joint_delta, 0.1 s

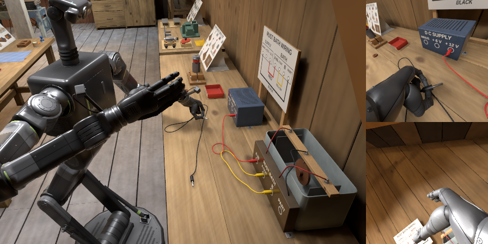R joints 51 83 -37 133 -34 -10 -160, 402 -178 523, 25 96 9, 86 -26 43, 96, tips 15 -12 123, 21 106 124, 4 106 125, -13 107 122, -28 104 102. L joints -1 39 -4 124 8 -96 103, 398 376 57, 37 -21 -90, -23 -96 13, 2, tips 19 -34 106, 20 -57 108, 7 -46 62, -10 -43 56, -22 -42 51. Torso joints 358. Base. Camera 649 -824 840, -23 80 -55, 97 26 -3

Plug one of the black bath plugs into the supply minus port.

L501513557447517490517498t501491495i501510494m500500500r500500500l500500500
